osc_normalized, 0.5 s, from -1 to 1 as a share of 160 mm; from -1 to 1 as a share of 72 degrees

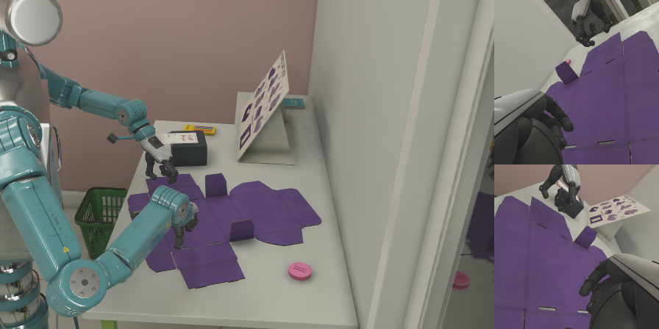R 439 -143 59, 8 12 -99, 56 82 14, 29, tips 16 16 107, 16 78 108, 6 43 74. L 434 142 57, 9 -11 -99, -59 80 -14, 30, tips 16 -15 107, 16 -78 108, 6 -44 75. Base. Camera 172 -1347 933, 29 83 -47, 95 -30 5

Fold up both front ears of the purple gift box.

[-0.276, -0.163, -0.249, 0.001, -0.005, 0.063, 0.39, 0.000, 0.000, 0.000, 0.000, 0.000, 0.000, 0.000, 0.000, 0.000, -0.282, 0.152, -0.250, 0.002, -0.002, -0.059, 0.36, 0.000, 0.000, 0.000, 0.000, 0.000, 0.000, 0.000, 0.000, 0.000, 0.000, 0.000, 0.000]
